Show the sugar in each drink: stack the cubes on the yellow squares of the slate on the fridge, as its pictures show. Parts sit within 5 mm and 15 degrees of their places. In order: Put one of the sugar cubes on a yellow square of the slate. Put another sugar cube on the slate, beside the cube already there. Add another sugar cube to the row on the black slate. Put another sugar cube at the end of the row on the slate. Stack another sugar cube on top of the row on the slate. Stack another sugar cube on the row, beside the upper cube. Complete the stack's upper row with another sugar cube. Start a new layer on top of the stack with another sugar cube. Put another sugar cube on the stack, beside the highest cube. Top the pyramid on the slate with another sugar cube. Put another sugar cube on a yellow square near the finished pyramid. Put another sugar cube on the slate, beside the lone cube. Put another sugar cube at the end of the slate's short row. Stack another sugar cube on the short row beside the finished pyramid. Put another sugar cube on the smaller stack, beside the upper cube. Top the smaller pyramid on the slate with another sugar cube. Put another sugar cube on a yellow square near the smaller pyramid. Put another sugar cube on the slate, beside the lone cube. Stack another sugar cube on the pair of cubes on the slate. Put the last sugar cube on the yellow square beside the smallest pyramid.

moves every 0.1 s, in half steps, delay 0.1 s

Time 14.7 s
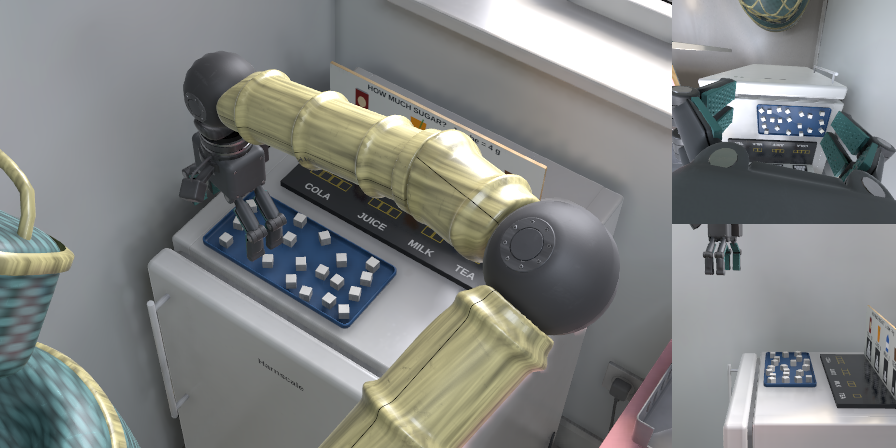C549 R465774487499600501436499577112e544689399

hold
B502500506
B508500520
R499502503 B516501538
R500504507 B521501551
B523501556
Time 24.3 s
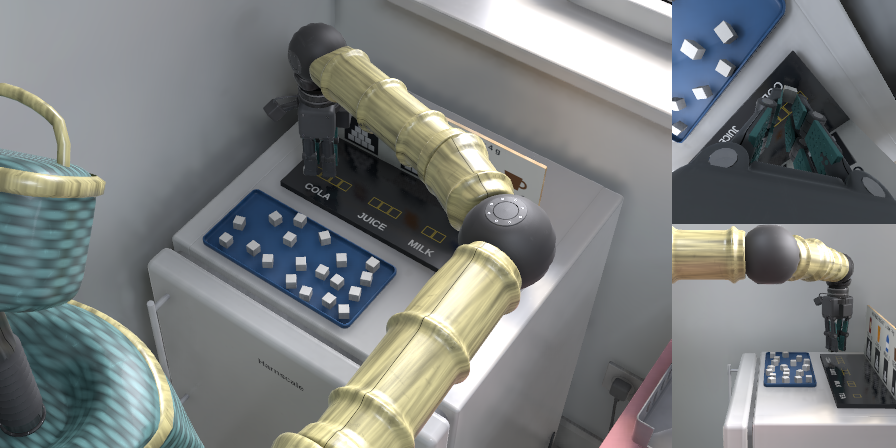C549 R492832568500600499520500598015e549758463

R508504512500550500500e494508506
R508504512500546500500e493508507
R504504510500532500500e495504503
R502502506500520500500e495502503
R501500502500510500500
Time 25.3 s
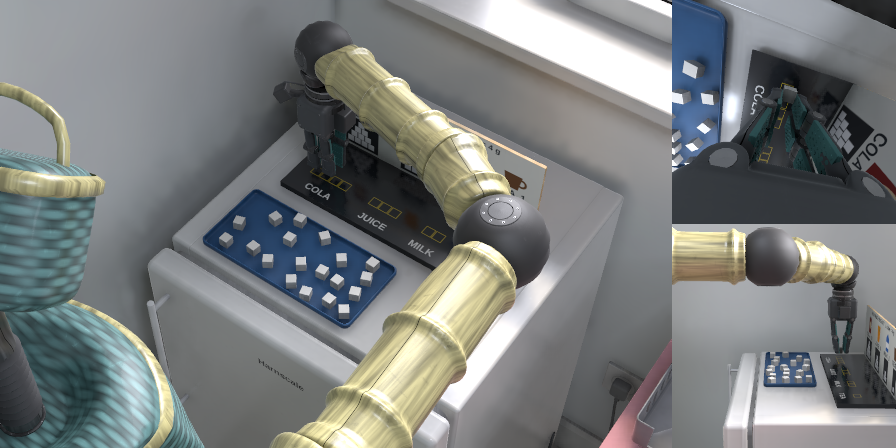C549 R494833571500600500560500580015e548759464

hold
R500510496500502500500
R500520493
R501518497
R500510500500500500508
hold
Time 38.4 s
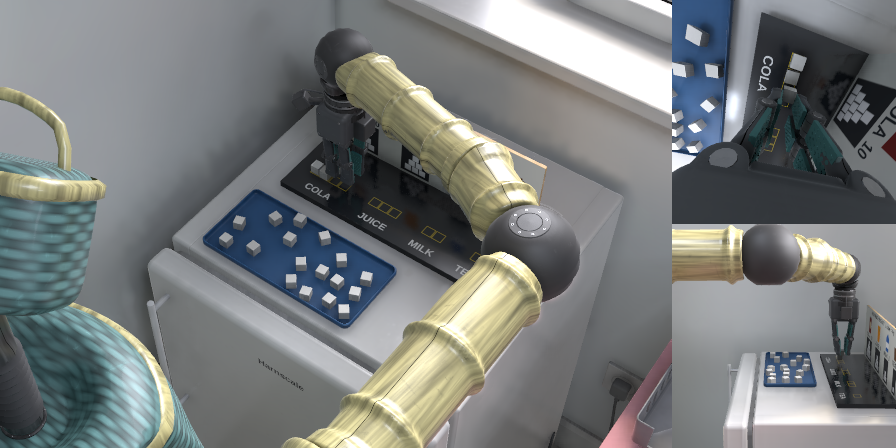C549 R502832564500600500560500580015e555757458

R500518500
R500512500
R500506500500500500508
R500504500
R500502500
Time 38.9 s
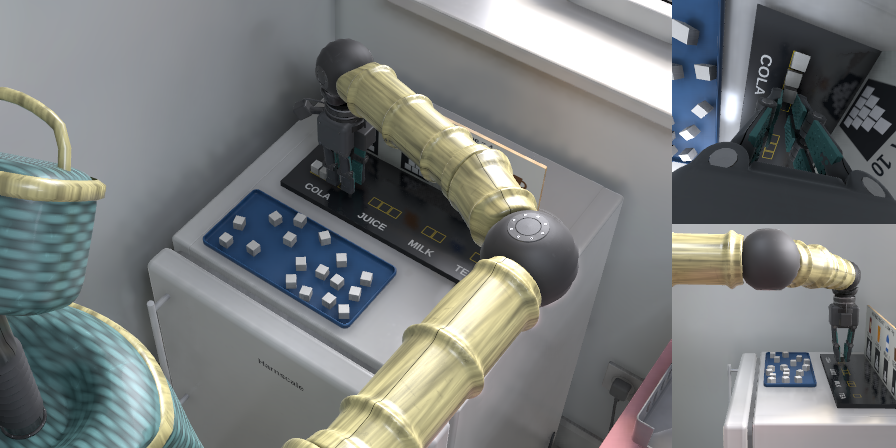C549 R502836564500600500561500579016e555759458

hold
R500496500
R500486500
R500476496500498500500
R501478476500488500500
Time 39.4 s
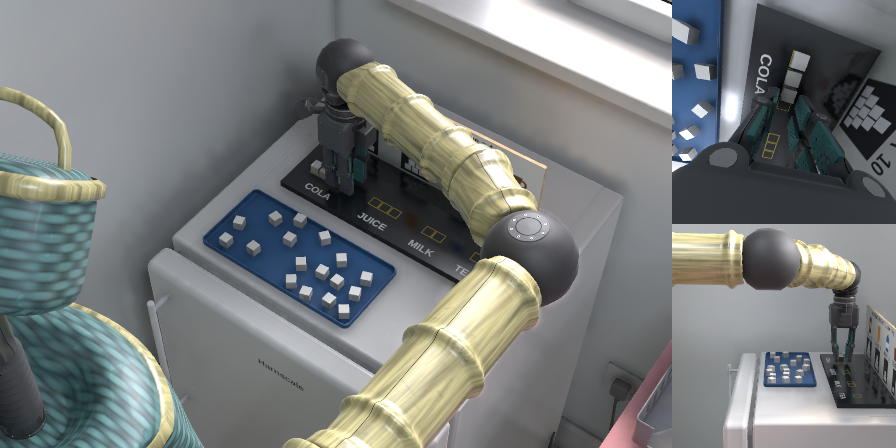C549 R502836564500600500561500579024e555759458

R503488453500476500500
R508496431500466500500
R511498413498456501500
R508500405498452501500
R506504406498452501500e554500439
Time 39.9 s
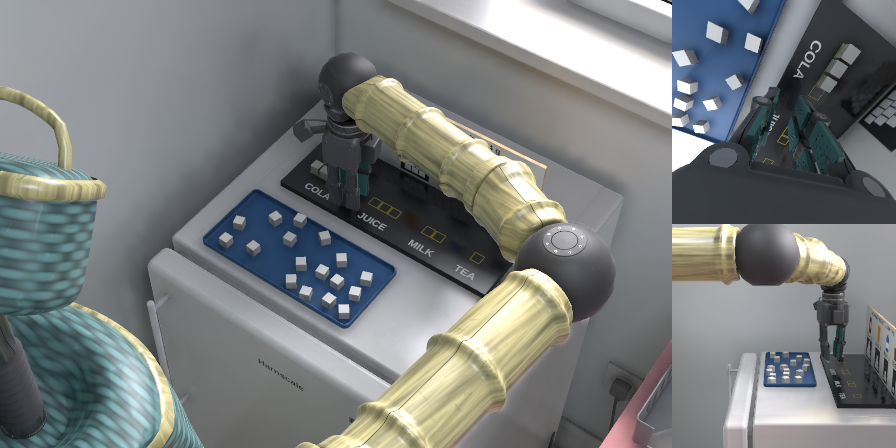C549 R503832550500600500539499592024e566755448

R506508413497456499500e547504444
R505508423497460499500e538502452
R504506443498470501500e528502463
R501508464497482502500
R499506484497492499500
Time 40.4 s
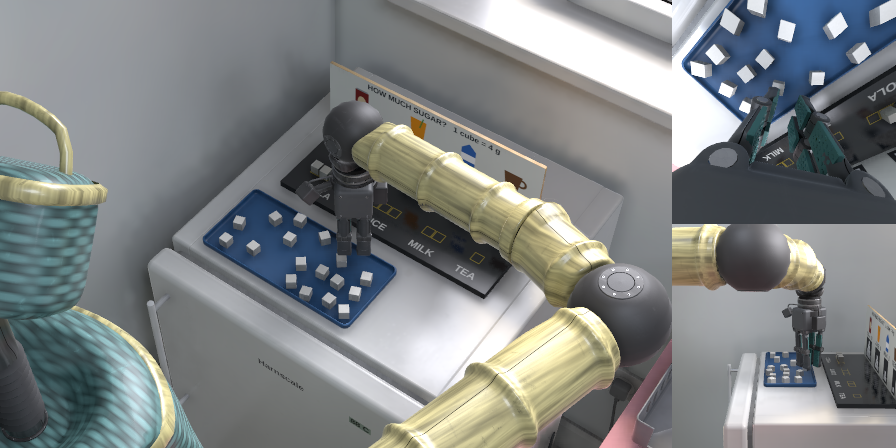C549 R505834528500600501501499600024e578756434

R501504494497496499500
R501500497
R499500498500500500500
R500500500
hold
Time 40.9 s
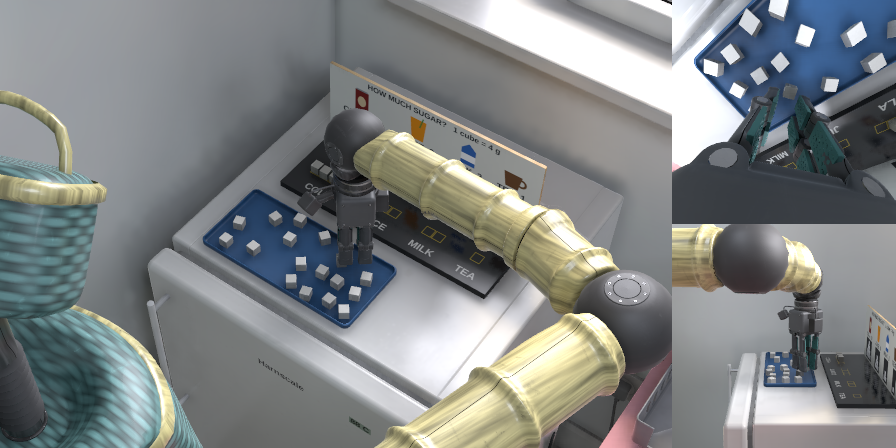C549 R505835525500600500496500600024e579756433

hold
hold
R498510501
R499520503
R499520503500502500500
R498514501500502500490
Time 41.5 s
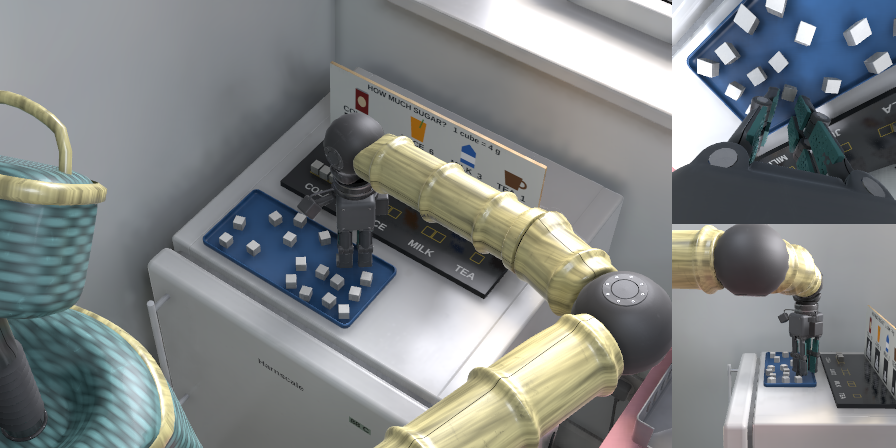C549 R505837526500600500497500600024e578757433

hold
hold
R500500500
R500496500
R500482500
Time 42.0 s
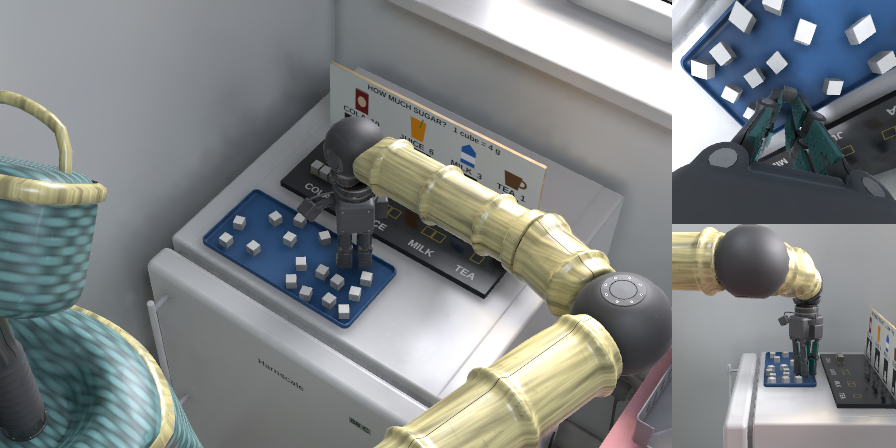C549 R505839526500600500497500600015e578758433

R499468503500502500500
R498470520500510500500
R501478542500522500500
R501484565500534500500
R501486580500544500500e462504548
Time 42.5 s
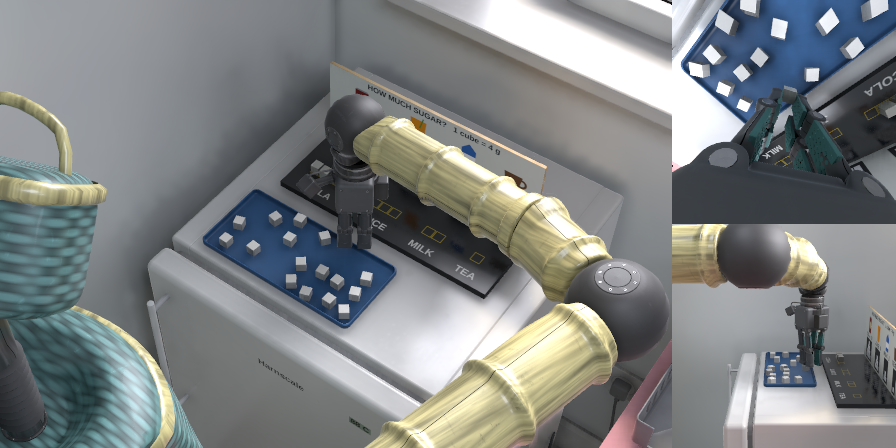C549 R505832532500600500509500600015e576754436

R500488585502546499500e457504551
R499492588502546499500e454504551
R499498581502544499500
R500502571502540499500
R500504552502528499500
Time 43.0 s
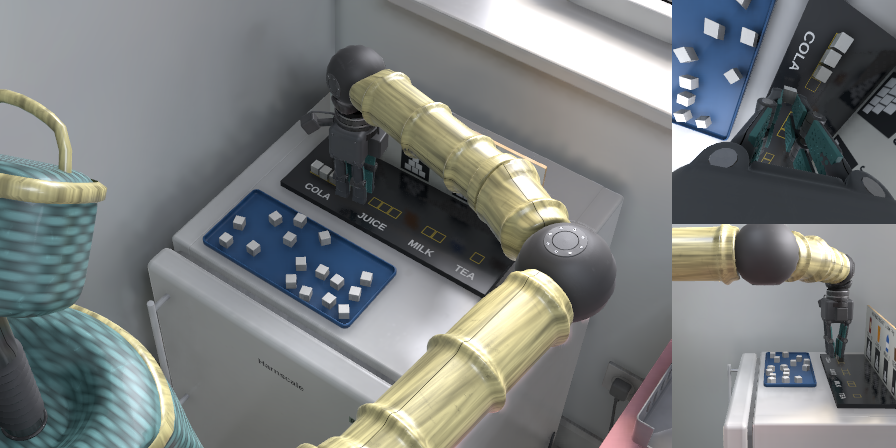C549 R506830555500600499550501587015e564755450

R499504532502518499500
R499504517
R502502506502504499500
hold
R500500500502500499500
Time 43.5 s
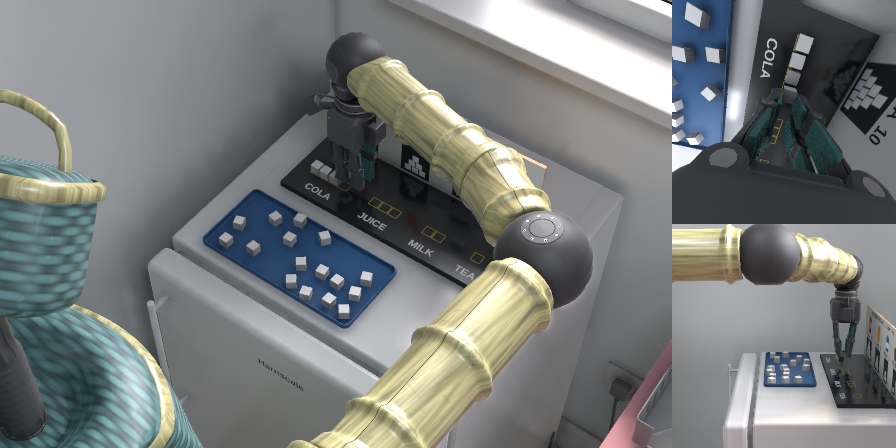C549 R506831561500600499561501580015e559756455

hold
hold
R500508500
R500516500
R497520499
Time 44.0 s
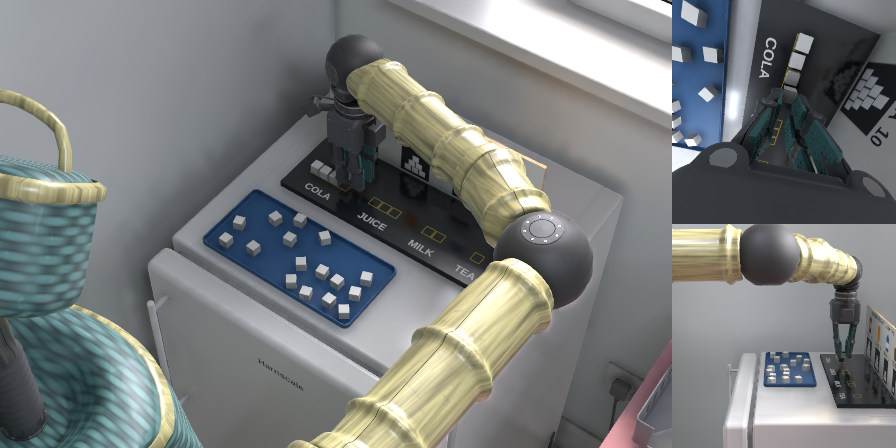C549 R506832562500600500560500580015e559757455

R497518499
R500514500
R500508500500500500508
hold
hold
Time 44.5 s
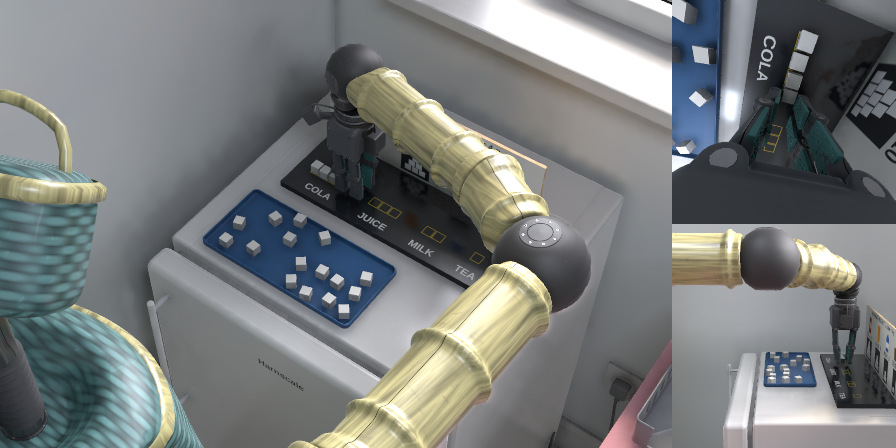C549 R506837562500600500560500580020e558759455

hold
R500498500
R500488500
R498476497500502500500
R494478483500512500500
R486488464500522500500
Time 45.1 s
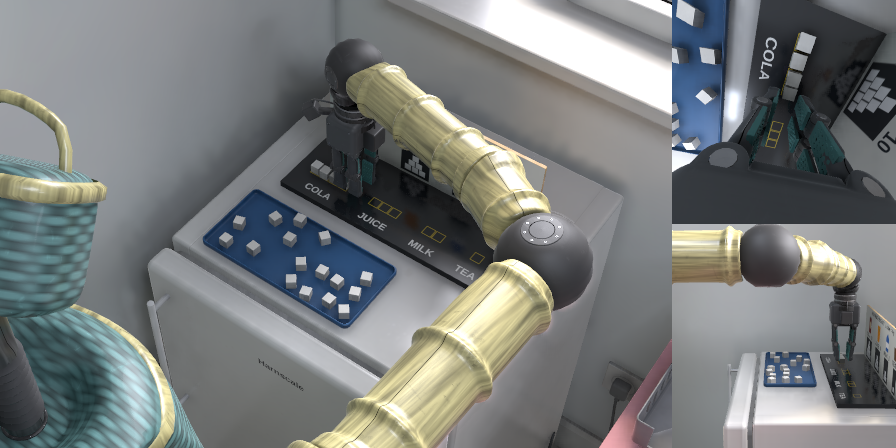C549 R505834561500600500561500579024e559757455

R482494445500532500500e529494472
R478496431500540500500e535496466
R474500426498544501500
R474504429498544501500
R475510435498542501500
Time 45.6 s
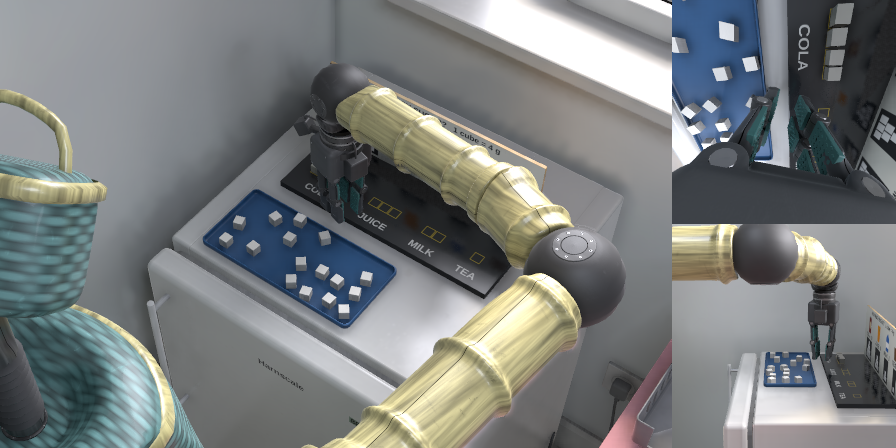C549 R500832546500600500583500556024e566755448

R478510443500536500500
R484508456500526500500
R490506473498516501500
R494506487498510501500
R497504495
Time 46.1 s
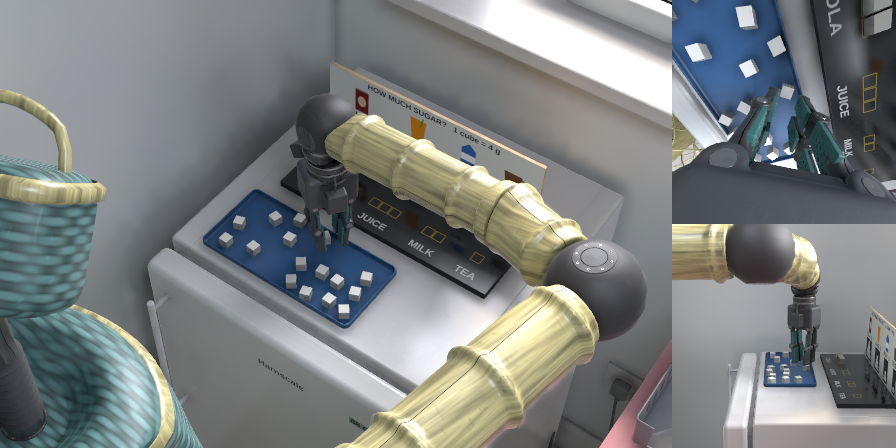C549 R495834532500600500596500529024e571754442

R499502498
hold
hold
R498512501
R497522499500502500500e498520504
R497520499
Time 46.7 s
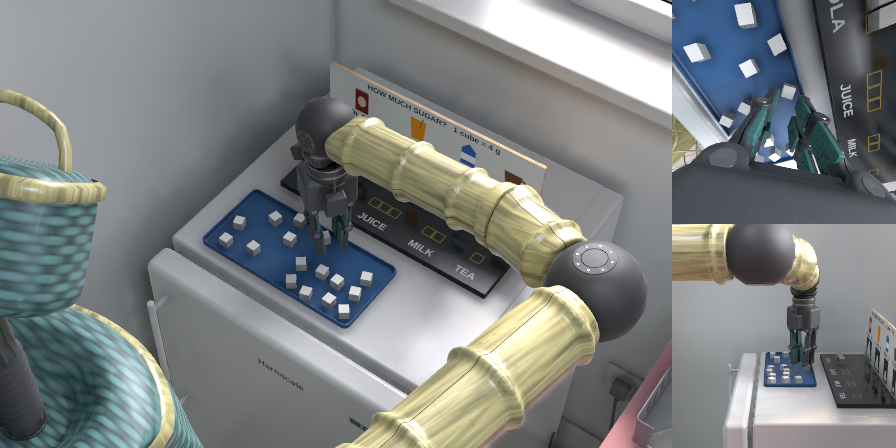C549 R495836532500600500596500528024e571754442

R501512502500500500490
hold
hold
hold
R500498500
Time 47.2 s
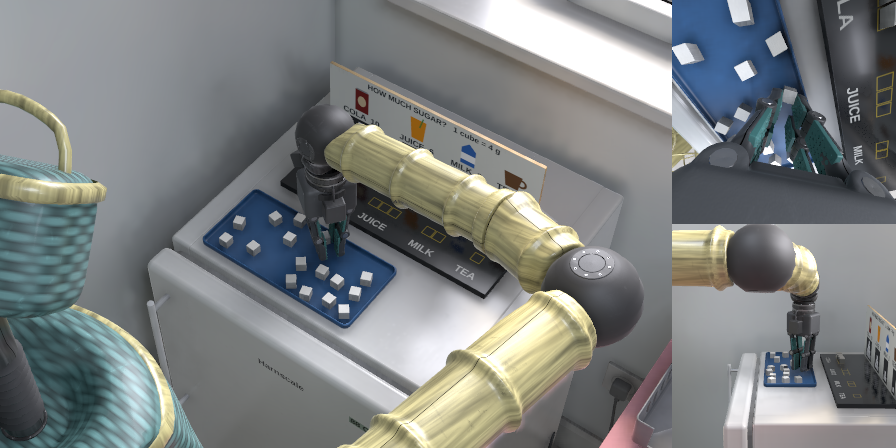C549 R494839532500600500596500527015e571757442

R499482498
R499468503500498500500
R501466521500490500500
R501474542500478500500
R501478565500466500500
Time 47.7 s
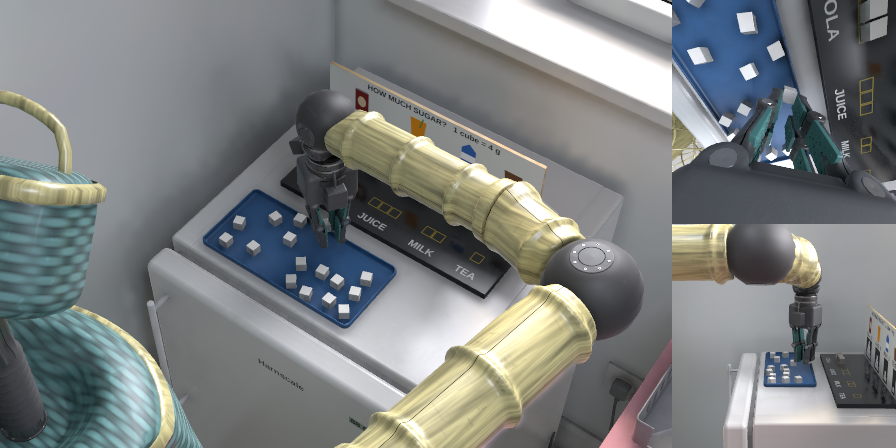C549 R495833534500600500595500531015e571754443

R502478582500458500500
R502482589500456500500
R502488589502456499500
R501494583502458499500
R501500573502464499500
